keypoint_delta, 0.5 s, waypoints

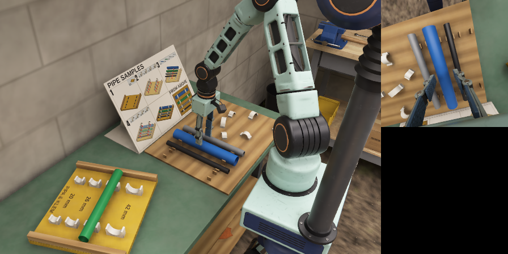R 70 853 1055, 0 100 0, -58 0 -81, 52. Base. Camera 943, 1 61 79, 100 -2 0

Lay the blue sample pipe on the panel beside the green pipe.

R506506503500499502500501502 B500500500
